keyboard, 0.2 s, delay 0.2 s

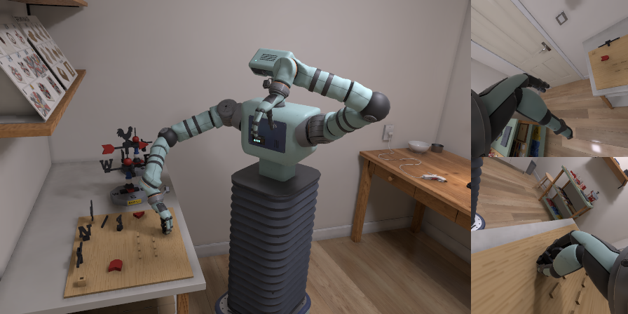R -248 786 1272, 0 100 0, 64 0 -77, 16, tips 12 24 105, 18 52 106, 3 53 105. L 98 305 1086, 0 100 0, 62 0 79, 81, tips 13 10 103, 18 -89 104, 3 -90 105. Base. Camera 807, 1 34 94, 100 -4 0

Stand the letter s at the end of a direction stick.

R> x16 thumb 1 5 -2 index 0 -1 -2 middle 0 1 -1
